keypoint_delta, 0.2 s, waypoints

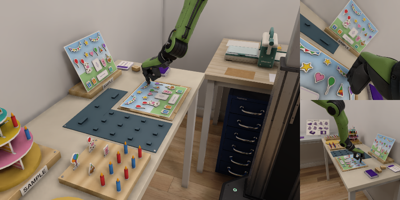R -5 497 1007, -4 98 18, -86 -13 50, 0, tips 21 44 80, 17 49 125, 6 43 75, -10 40 66. Base. Camera 522, 0 51 86, 100 1 0

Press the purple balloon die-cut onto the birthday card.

R515496505501500499501501500t500500500i500499500m500500500r500500500
